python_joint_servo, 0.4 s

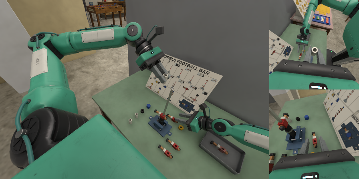R joints 91 25 -121 102 122 -8 138, 540 78 61, 7 81 -59, 100 -8 1, 36. L joints 117 72 -101 123 143 -58 130, 439 185 357, -3 -81 -59, -100 4 1, 19. Torso joints 532. Base. Camera 116 56 608, 54 48 -69, 66 -75 0
right.servo_j([1.595, 0.429, -2.110, 1.787, 2.129, -0.134, 2.409])
right.gripper.move(0.036)
left.servo_j([2.033, 1.263, -1.771, 2.155, 2.494, -1.012, 2.268])
left.gripper.move(0.019)
torso.move(0.532)
base.move(0.000, 0.000, 0.000)

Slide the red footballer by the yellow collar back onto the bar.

right.servo_j([1.546, 0.388, -2.122, 1.737, 2.117, -0.103, 2.404])
left.servo_j([2.017, 1.188, -1.765, 2.147, 2.476, -0.951, 2.306])
left.gripper.move(0.015)
